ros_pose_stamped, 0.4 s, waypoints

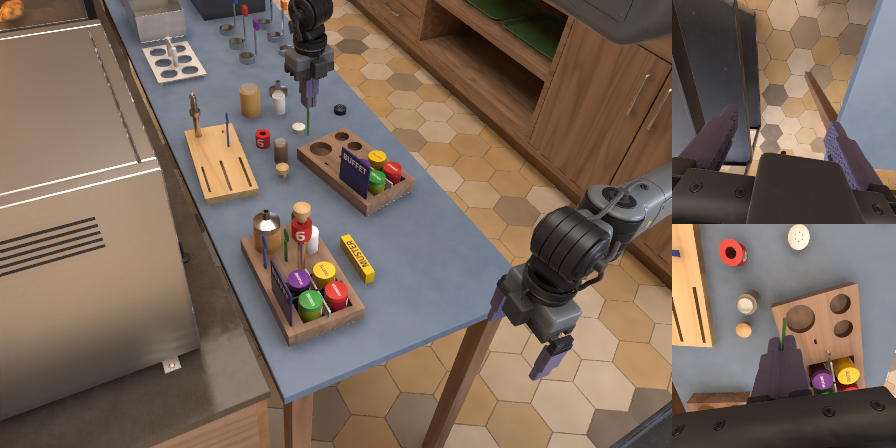R 321 -394 169, 0 -1 -100, -98 -21 0, 3. L 254 298 179, 0 0 -100, 0 -100 0, 94. Base. Camera 698 591 851, -30 -64 -71, -92 38 5
right_pose: {position: {x: 0.3206, y: -0.3943, z: 0.1694}, orientation: {x: 0.779, y: -0.627, z: 0.003, w: 0.004}}
right_gripper: {position: 0.0031}
left_pose: {position: {x: 0.2544, y: 0.2979, z: 0.1787}, orientation: {x: 1.000, y: 0.000, z: 0.000, w: 0.000}}
left_gripper: {position: 0.0940}
base: {forward: 0.0000, left: 0.0000, turn_left: 0.000}

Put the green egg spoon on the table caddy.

right_pose: {position: {x: 0.2607, y: -0.3423, z: 0.1453}, orientation: {x: 0.806, y: -0.592, z: 0.000, w: 0.003}}
right_gripper: {position: 0.0000}
left_pose: {position: {x: 0.2546, y: 0.2982, z: 0.1789}, orientation: {x: 1.000, y: 0.000, z: 0.000, w: 0.000}}
base: {forward: 0.0000, left: 0.0001, turn_left: 0.000}
